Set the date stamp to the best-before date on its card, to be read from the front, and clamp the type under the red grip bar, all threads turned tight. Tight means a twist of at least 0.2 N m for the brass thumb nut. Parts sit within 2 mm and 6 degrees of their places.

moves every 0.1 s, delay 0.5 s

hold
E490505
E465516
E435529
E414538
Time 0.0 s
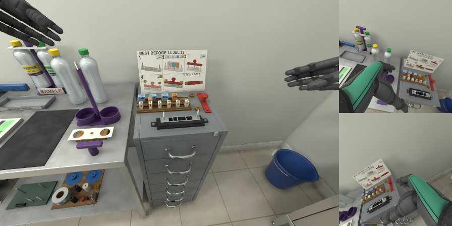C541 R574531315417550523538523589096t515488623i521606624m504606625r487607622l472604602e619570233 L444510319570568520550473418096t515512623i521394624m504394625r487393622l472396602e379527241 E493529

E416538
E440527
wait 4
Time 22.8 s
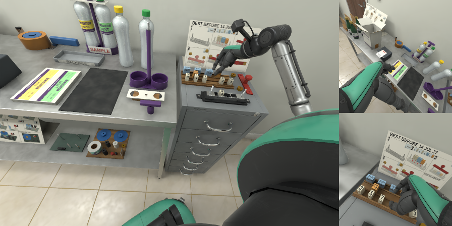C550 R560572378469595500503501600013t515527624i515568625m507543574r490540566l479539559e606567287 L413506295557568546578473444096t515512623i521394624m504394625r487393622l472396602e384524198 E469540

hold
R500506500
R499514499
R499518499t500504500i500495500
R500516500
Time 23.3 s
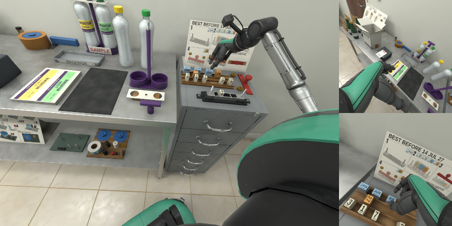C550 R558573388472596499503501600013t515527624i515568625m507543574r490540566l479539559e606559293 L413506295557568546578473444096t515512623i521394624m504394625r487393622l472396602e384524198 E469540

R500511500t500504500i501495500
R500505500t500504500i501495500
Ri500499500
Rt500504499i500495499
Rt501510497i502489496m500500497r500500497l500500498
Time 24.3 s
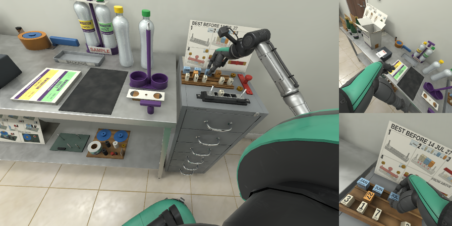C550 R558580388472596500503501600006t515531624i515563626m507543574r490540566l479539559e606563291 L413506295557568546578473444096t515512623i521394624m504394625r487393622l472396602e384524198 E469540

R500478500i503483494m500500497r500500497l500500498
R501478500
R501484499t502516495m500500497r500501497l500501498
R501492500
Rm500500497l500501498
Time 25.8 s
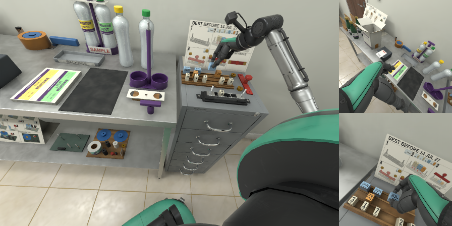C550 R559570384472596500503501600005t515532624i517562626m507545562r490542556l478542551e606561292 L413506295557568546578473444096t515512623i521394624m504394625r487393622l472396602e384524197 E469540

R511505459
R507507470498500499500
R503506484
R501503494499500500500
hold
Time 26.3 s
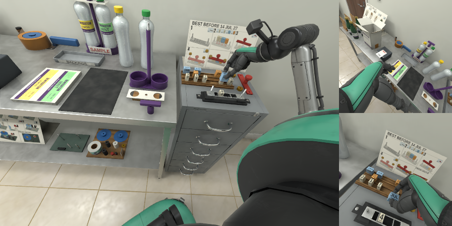C550 R568568361472596502505500600006t516532624i517562625m507545563r489543556l478542551e606574277 L413506295557568546578473444096t515512623i521394624m504394625r487393622l472396602e384524198 E469540

hold
hold
R500501499
R500503500
R500505500
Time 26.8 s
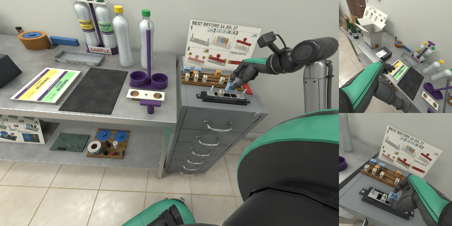C550 R570570350472596501506501600006t516532624i517562625m507545563r489543556l478542551e604581267 L413506295557568546578473444096t515512623i521394624m504394625r487393622l472396602e384524198 E469540

R500506500499500499500
R500506500
R500506500
R500506500
R500505500
R500505500
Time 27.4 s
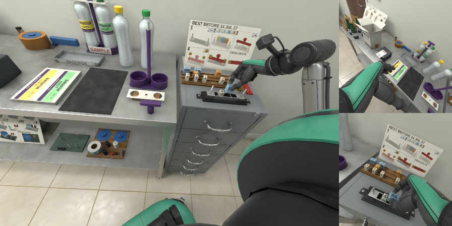C550 R570572350473596500506502600006t516532624i517562625m507545563r489543556l478542551e604581266 L413506295557568546578473444096t515512623i521394624m504394625r487393622l472396602e384524198 E469540

R500506500
R500506499
R500506499
R500506500
R500506500
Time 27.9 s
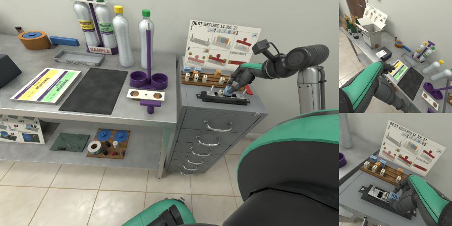C550 R570575350473596500506502600006t516532624i517562625m507545563r489543556l478542551e604582265 L413506295557568546578473444096t515512623i521394624m504394625r487393622l472396602e384524198 E469540

R500505500
R500505500
R500504500
hold
hold
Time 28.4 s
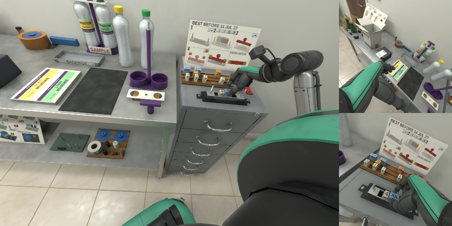C550 R570578350473596500506502600006t516532624i517562625m507545563r489543556l478542551e603583262 L413506295557568546578473444096t515512623i521394624m504394625r487393622l472396602e384524198 E469540

hold
Rt501508498i500491498
Rt500501500i500500501
Rt500499500i500501500
Rt500499500i500501500
Rt500498500i500502499
Rt500498500i500503500
Rt500497500
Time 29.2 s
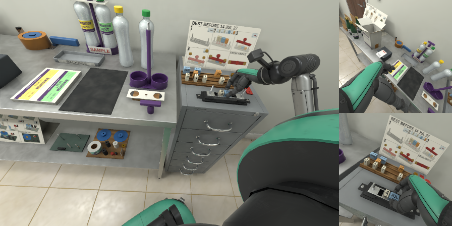C550 R570580350473596500506502600006t516532624i516562625m507545563r489543556l478542551e602584261 L413506295557568546578473444096t515512623i521394624m504394625r487393622l472396602e384524198 E469540

Ri500502500m500500501r500499501l500500501
Rm500499505r500498504l500499504
Ri499501500m500498507l500499503
R500495500500501500500m499498508r500499506l501498505
R500487500500503500500t499499500m499500506l500500503
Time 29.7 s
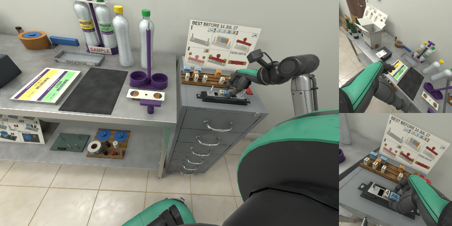C550 R570580350473596500506502600011t516529624i516565626m507545563r489543556l478542551e602584261 L413506295557568546578473444096t515512623i521394624m504394625r487393622l472396602e384524198 E469540

R496481505500511500500m500500502r500500504l500500503
R488482513499522500500m500500502l501500502
R479485521498529500500m500500502r500500502l501500501
R472487527498532500500l501500501
R469490529499531500500
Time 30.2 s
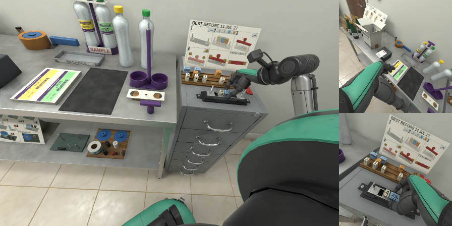C550 R570580350473596500506502600013t516527624i516567626m507543570r490541560l478540555e602584261 L413506295557568546578473444096t515512623i521394624m504394625r487393622l472396602e384524198 E469540

R469494527500528501500r500499501l500499501e503458549
R470496524501525501500e501452545
R475498521501523500500
R480500519500521500500e485472535
R482502518500520501500e475491531
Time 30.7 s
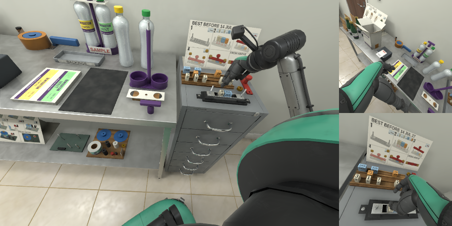C550 R563572358475597507543505590014t515526624i515567626m506543574r490541565l478540558e605575277 L413506295557568546578473444096t515512623i521394624m504394625r487393622l472396602e384524198 E469540

R481502517500518501500e474491528
R483502514500518501500e482477524
R488501512500518501500e488464521
R492502510500518502500e489463518
R494502508500520502500e488465515
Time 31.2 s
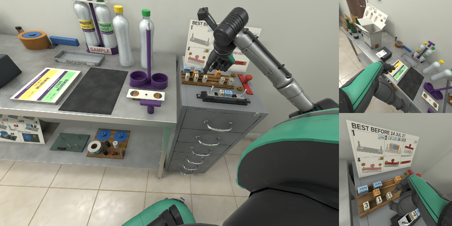C550 R549570371482597518578503563014t515526624i515567626m506543574r490540566l478539559e603555300 L413506295557568546578473444096t515512623i521394624m504394625r487393622l472396602e384524198 E469540

R495502507500522502500e485466514
R496501505500522502500e485470511
R498501503500519502500e487478508
R499500501500514502500e492485504
R500501500500507501500
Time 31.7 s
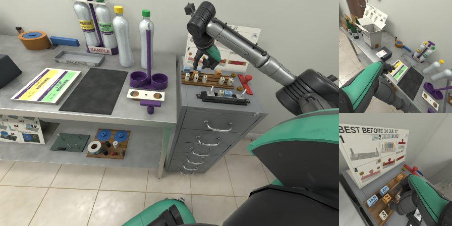C550 R542572378487597523594504534014t515526624i515567626m506543574r490540566l478539559e593543313 L413507295557568546578473444096t515512623i521394624m504394625r487393622l472396602e384524198 E469540

hold
hold
hold
R501508500501499500500
R501516501501499499500t500503500i500496500
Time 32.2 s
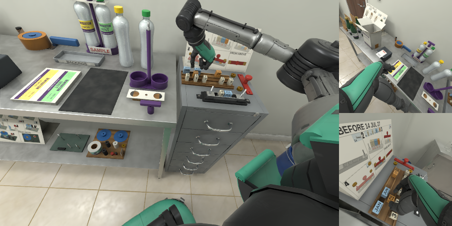C550 R541573381493596526600507500014t515526624i515567626m506543574r490540566l478539559e586530318 L413507295557568546578473444096t515512623i521394624m504394625r487393622l472396602e384524198 E469540

R501519501t500505500i500493500
R500515501t500505500
R500508500500499500500t500504500i500493499
Rt500502499
Rt501509497i502489496m500500498r500500498l501500499
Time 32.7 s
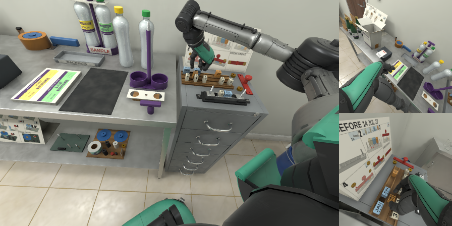C550 R541575381493596527600507499014t515526624i515567626m506543574r490540566l478539559e586530318 L413507295557568546578473444096t515512623i521394624m504394625r487393622l472396602e384524198 E469540

R500501500t502516495i503483494m500500497r500500497l501501497
Rt502518495i503483494m500500497
Rm500500497r500500497l501501497
Rm500500497r500500497
R500498500m500500497l500500498
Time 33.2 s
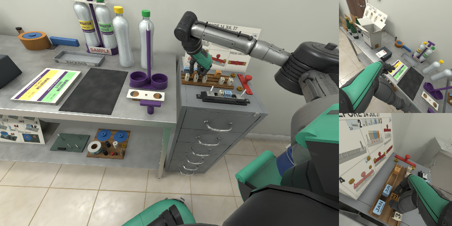C550 R541580381494596527600507500007t515529624i515561626m506543574r490540566l478539559e586532318 L413507295557568546578473444096t515512623i521394624m504394625r487393622l472396602e384524198 E469540

R500490500m500500497r500501497l500500498
R500482500
R500478499m500500497r500501497l500501498
R500480499
R500487500m500500497r500501498l500501498e500493500
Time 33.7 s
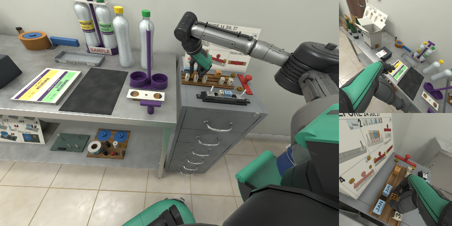C550 R541580381494596527600507500006t515531624i516560626m506544569r490540561l479540555e586532318 L413507295557568546578473444096t515512623i521394624m504394625r487393622l472396602e384524198 E469540

hold
hold
Rm500501499r500501499
R501499499500499500500
R501497498500494500500
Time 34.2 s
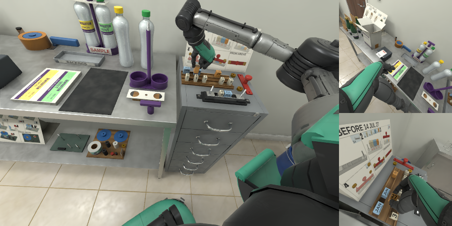C550 R541571381493596527600507500006t515531624i516560626m507544565r490541557l478541552e586530318 L413507295557568546578473444096t515512623i521394624m504394625r487393622l472396602e384524198 E469540

R503496497500487499500
R508494492500479499500
R515493486501473499500
R524492478501470499500
R532492474501469499500
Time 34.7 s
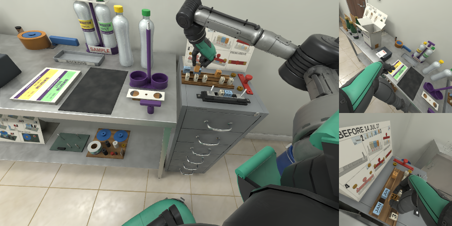C550 R541570381493596527600507503006t515531624i516560626m507545563r490543556l478542551e587528317 L413506295557568546578473444096t515512623i521394624m504394625r487393622l472396602e384524198 E469540

R539493473500469500500
R544495474500469500500
R545499474500469500500
R543501473500469499500e528512426
R537504472500469499500e518513430
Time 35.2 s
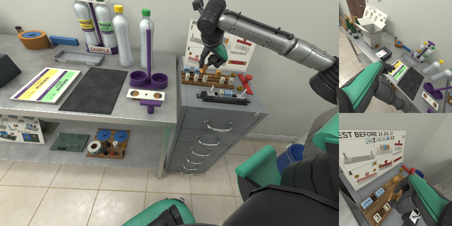C550 R548568374484596523590505542006t515531624i516560626m507545563r490543556l478542551e601529308 L413506294557568546578473444096t515512623i521394624m504394625r487393622l472396602e384524198 E469540

R531506472500469499500e510513437
R523508476501470499500e504511448
R515507482501471499500e501510463
R508506490501476499500
R504503496501483500500
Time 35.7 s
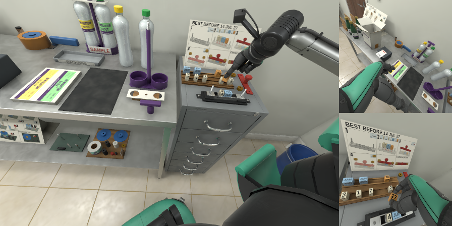C550 R569566360475596511554504584006t515531624i516560626m507545563r490543556l478542551e623533273 L413506295557568546578473444096t515512623i521394624m504394625r487393622l472396602e383524198 E469540

R502502499500491500500
hold
hold
hold
R500501500
